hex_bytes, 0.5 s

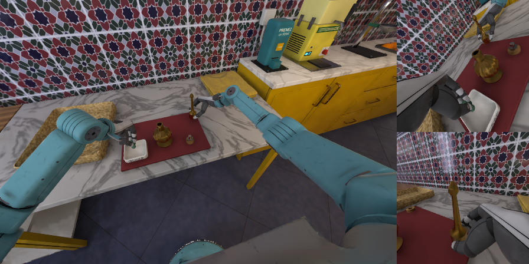R -25 472 539, -62 72 -31, -46 -2 89, 29, tips 15 24 124, 20 69 125, 3 68 125. L -261 441 339, 0 100 0, -5 0 -100, 4, tips 15 -37 124, 21 -54 125, 4 -56 125. Base. Camera 1327, 0 75 66, 100 0 0

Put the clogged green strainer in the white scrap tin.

800800800800800800D9D8008008008008008008008008007F4804826800800800FFF7F980E80D800800800800800800800800800
